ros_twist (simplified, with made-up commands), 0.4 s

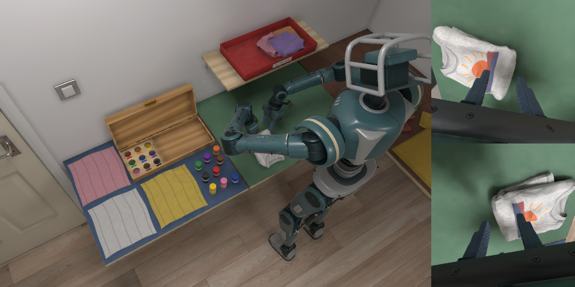R 418 51 87, -10 26 -96, -99 7 12, 44. L 422 152 87, -15 -23 -96, 99 -9 -13, 44. Base. Camera -281 907 1570, 43 -32 -84, -58 -82 2

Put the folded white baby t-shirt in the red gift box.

right_twist: {linear: {x: -0.001, y: 0.001, z: -0.029}, angular: {x: 0.00, y: 0.00, z: 0.00}}
right_gripper: {position: 0.044}
left_twist: {linear: {x: 0.000, y: -0.001, z: -0.030}, angular: {x: 0.00, y: 0.00, z: 0.00}}
left_gripper: {position: 0.044}
cmd_vel: {linear: {x: 0.000, y: 0.000}, angular: {z: 0.000}}
